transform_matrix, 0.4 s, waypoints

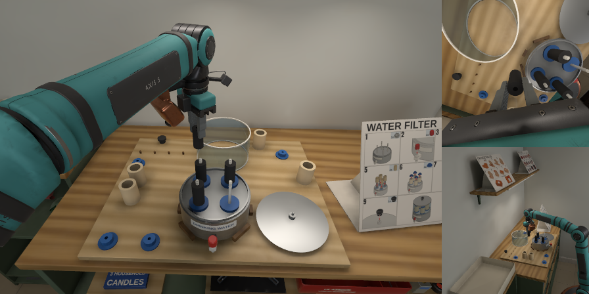R 604 -389 217, 0 0 -100, -91 -42 -1, 29. Camera 65 -326 573, 77 -19 -61, -23 -97 1
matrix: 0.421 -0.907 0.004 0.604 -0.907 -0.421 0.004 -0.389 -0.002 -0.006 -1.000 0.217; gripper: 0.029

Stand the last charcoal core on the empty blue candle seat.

matrix: 0.419 -0.908 0.000 0.448 -0.908 -0.419 0.002 -0.433 -0.001 -0.001 -1.000 0.251; gripper: 0.019
